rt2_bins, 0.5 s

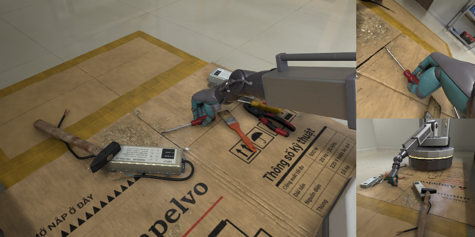R 743 -101 23, 6 8 -99, 100 -5 5, 17, tips 15 24 122, 20 59 122, 2 53 123, -13 52 120, -27 54 107. Camera 325 434 655, 51 -53 -68, -72 -69 0

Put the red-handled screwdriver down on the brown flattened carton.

0 128 128 129 128 128 128 248 127 128 127 128 128 128 128 128 128 128 128 128 128 128 128
